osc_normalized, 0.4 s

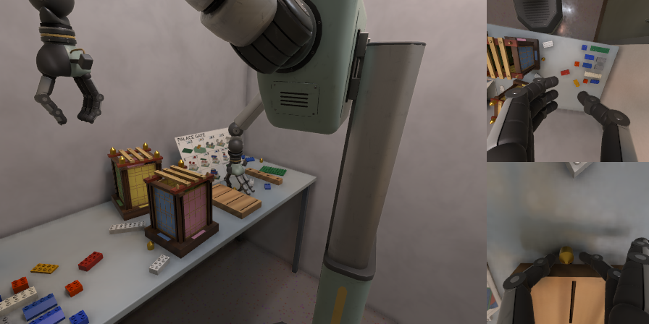R 465 -391 24, -1 0 -100, -100 10 1, 36, tips 0 -28 145, 23 98 133, 0 25 146, -23 100 131. L 500 317 492, 1 -1 -100, 13 99 0, 31, tips 0 25 145, 23 -23 147, 0 -23 147, -23 -24 147. Base. Camera -96 644 604, 42 -84 -34, -89 -46 4

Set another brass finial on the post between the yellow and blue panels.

[-0.002, -0.001, -0.018, 0.000, 0.000, 0.000, 0.49, 0.000, -0.017, 0.011, 0.000, 0.007, -0.007, 0.000, 0.034, 0.014, 0.000, 0.008, -0.006, 0.000, 0.000, 0.000, 0.000, 0.000, 0.000, 0.52, 0.000, 0.000, 0.000, 0.000, 0.000, 0.000, 0.000, 0.000, 0.000, 0.000, 0.000, 0.000, 0.000, 0.000, 0.000]
